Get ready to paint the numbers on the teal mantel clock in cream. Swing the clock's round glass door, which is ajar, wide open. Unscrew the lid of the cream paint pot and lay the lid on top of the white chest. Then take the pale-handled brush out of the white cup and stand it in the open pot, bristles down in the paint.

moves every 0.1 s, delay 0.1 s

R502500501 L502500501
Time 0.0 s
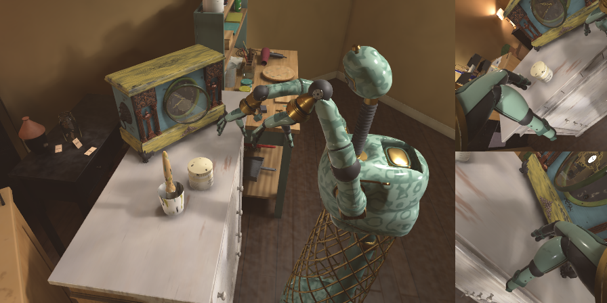C539 R504681496500600500401500515081t513490603i518589604m503590605e580643510 L531637425500600500599500485081t513510603i518411604m503411605e577639402

R502498501 L502498501e498498502
R502491501e497493500 L502491501e498491501
R502483501e497485500 L502483501e497483502
R502477501e496482499 L502477501e497479506
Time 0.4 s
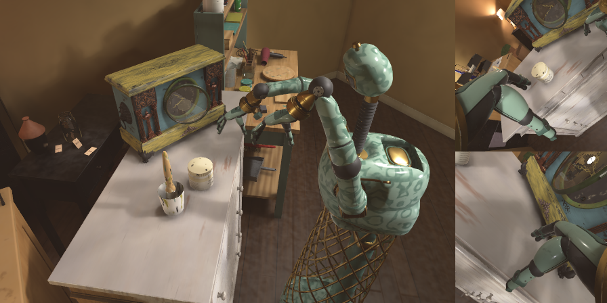C539 R504677496500600500401500515081t513490603i518589604m503590605e580639510 L531632424500600500599500485081t513510603i518411604m503411605e577635403

R502474501e496482499 L502474501e497478512
R502476501e496482499 L502476502e497479509
R502481501e497482500 L502480502e497480501
R502486501e497481501 L501486501e498482490
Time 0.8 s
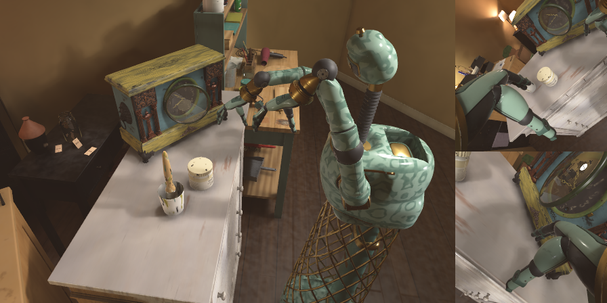C539 R504667496500600500401500515081t513490603i518589604m503590605e580632510 L531623425500600500599500485081t513510603i518411604m503411605e577627406

R502493501e497489501 L501494500e498490490
L502499500
hold
hold
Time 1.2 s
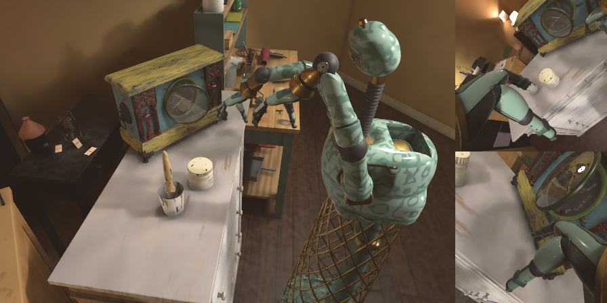C539 R504664496500600500401500515081t513490603i518589604m503590605e580626510 L531620424500600500599500485081t513510603i518411604m503411605e577622402

hold
R504498503496502502500 L499502502503498501500
R505496504492504504500 L496503502506496501500
R506495504489505506500 L493504502509495501500
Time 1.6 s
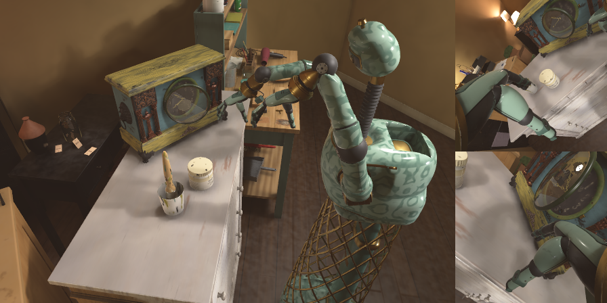C539 R504664496498600496401499517081t513490603i518589604m503590605e581626511 L530621425499600503599501487081t513510603i518411604m503411605e577623401

R507493504487507507500 L490505502511494502500
R506492505486508507500 L489505502512493502500
R504492505485507507500 L489505502513492502500
R503491504485507507500 L488506503513492502500
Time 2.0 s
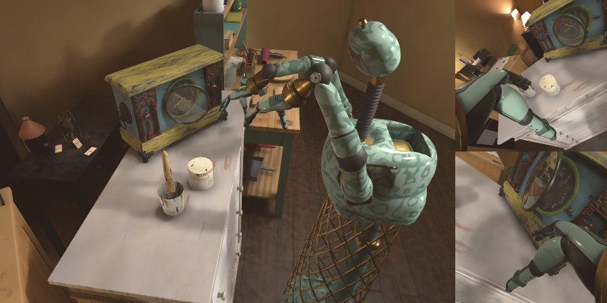C539 R505661497486596477404493528081t513490603i518589604m503590605e587623516 L525623426496598520600504498081t513510603i518411604m503411605e576625396

R503491503485508507500 L488506503512493502500
R502491503486507507500 L489506502512493501500
R502491503486507507500 L490506502512493502500
R501491502485508507500 L489506503512492502500
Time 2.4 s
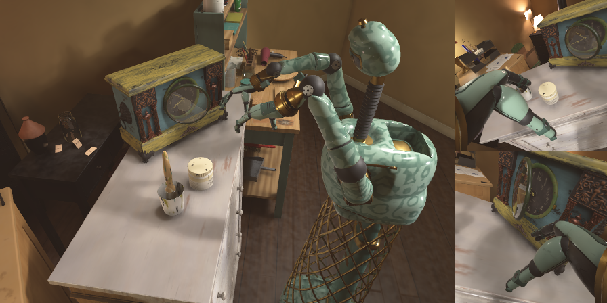C539 R505656498473587458409491540081t513490603i518589604m503590605e593622520 L519625427491592538599506510081t513510603i518411604m503411605e574628390

R500490501485508507500 L489506503512492502500
R499490501486507507500 L489506503513493502500
R498491501486507507500 L489506502513493502500
R497491500485508507500 L489506502512492502500
